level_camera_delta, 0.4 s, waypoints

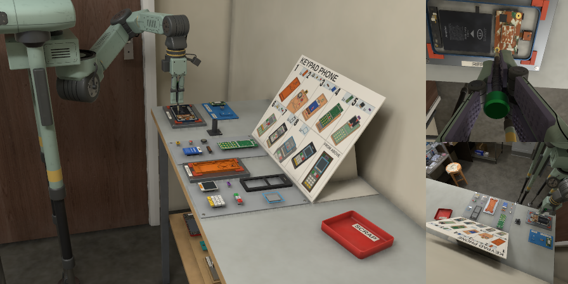R -112 488 1403, 0 100 0, 34 0 -94, 6. Base. Camera 1420, 1 42 91, 100 -3 0

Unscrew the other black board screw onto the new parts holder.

R504503496500388501495 B500500500
